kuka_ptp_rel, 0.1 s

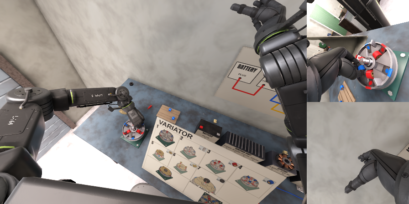R joints 50 41 -24 135 5 -74 140, 541 -182 587, 77 61 17, 61 -79 4, 81, tips 13 -10 103, 18 89 104, 3 90 105, -11 90 102, -24 88 86. L joints 70 43 -101 89 -61 62 66, 425 126 81, 11 -17 -98, 77 64 -3, 4, tips 13 -27 104, 13 -49 106, 6 -37 53, -8 -35 48, -18 -34 43. Torso joints 859. Base. Camera 129 9 673, 62 7 -78, 12 -99 0

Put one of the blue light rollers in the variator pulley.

L: GRIP(0.3)
